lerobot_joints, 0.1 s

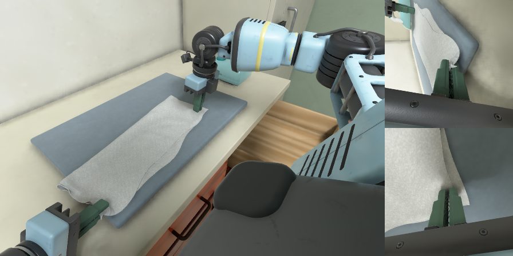R joints -41 104 68 90 -84 80 12, 501 -519 925, 12 4 -99, 1 -100 -4, 4. L joints 95 25 -84 118 -140 35 -65, 438 -120 929, 27 -87 -42, 0 44 -90, 3. Torso joints 387. Head -52 40. Camera 173 -67 1300, 47 -61 -64, -79 -61 0
{"right_j1.pos": -41.3, "right_j2.pos": 103.7, "right_j3.pos": 67.5, "right_j4.pos": 90.3, "right_j5.pos": -84.3, "right_j6.pos": 80.2, "right_j7.pos": 12.5, "right_grip.pos": 4, "left_j1.pos": 95.3, "left_j2.pos": 25.2, "left_j3.pos": -84.5, "left_j4.pos": 117.9, "left_j5.pos": -139.9, "left_j6.pos": 35.2, "left_j7.pos": -64.9, "left_grip.pos": 3, "t1.pos": 386.8, "pan.pos": -52.3, "tilt.pos": 39.7}

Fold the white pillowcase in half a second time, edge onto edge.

{"right_j1.pos": -41.4, "right_j2.pos": 103.7, "right_j3.pos": 66.9, "right_j4.pos": 87.5, "right_j5.pos": -83.8, "right_j6.pos": 79.9, "right_j7.pos": 9.5, "right_grip.pos": 7, "left_j1.pos": 95.1, "left_j2.pos": 22.8, "left_j3.pos": -84.3, "left_j4.pos": 116.1, "left_j5.pos": -140.3, "left_j6.pos": 35.9, "left_j7.pos": -64.7, "left_grip.pos": 5, "t1.pos": 386.6, "pan.pos": -52.3, "tilt.pos": 39.7}
